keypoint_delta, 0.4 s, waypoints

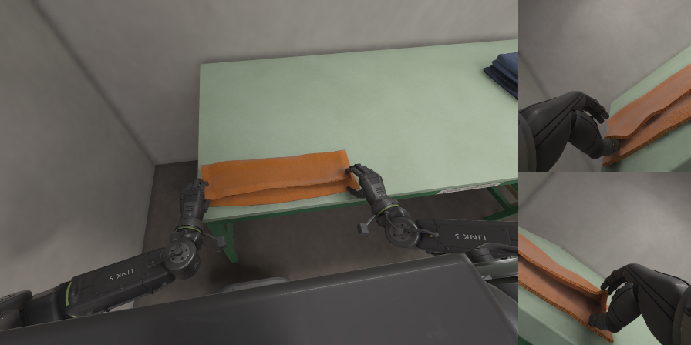R 273 535 316, -23 74 64, -10 -67 74, 40, tips 12 13 104, 18 66 104, 4 65 105, -11 61 103, -24 64 92. L -155 536 273, 5 73 68, 11 67 -73, 37, tips 12 -14 104, 17 -64 105, 4 -64 105, -11 -62 102, -23 -65 92. Base. Head -9 57. Camera 1369, 0 84 54, 100 0 0

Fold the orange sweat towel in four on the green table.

R506499496500496503501502496t500502500i499498500m500498500r500503500l500501499 L497498493498498504499504497t500499500i500500500m500500500r500498500l500499500 E501499
